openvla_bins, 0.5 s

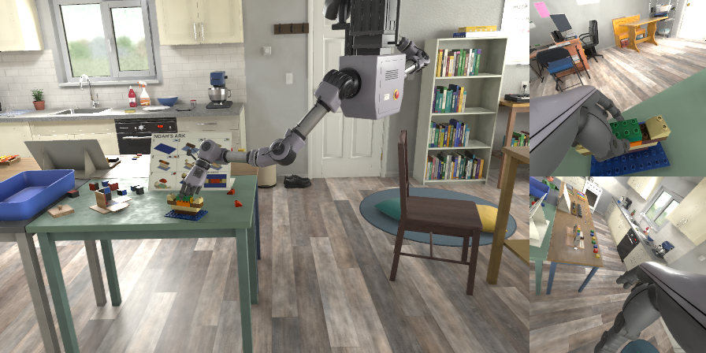R 488 -601 2101, 3 95 31, -75 -18 63, 96, tips 15 -12 123, 26 105 124, 5 106 125, -16 106 122, -40 102 103. L -337 81 1645, -37 83 42, 18 -38 91, 16, tips 15 -24 124, 22 -65 126, 5 -44 63, -12 -42 56, -28 -40 51. Base. Camera 668, -3 -95 -31

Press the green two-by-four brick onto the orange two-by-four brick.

128 128 128 128 128 128 255 128 128 128 128 128 128 128 128 128 128 128 128 128 128 128 128 132 130 128 127 128 2 129 124 126 128 132 127 128 127 128 128 127 128 128 128 128 128 128 128
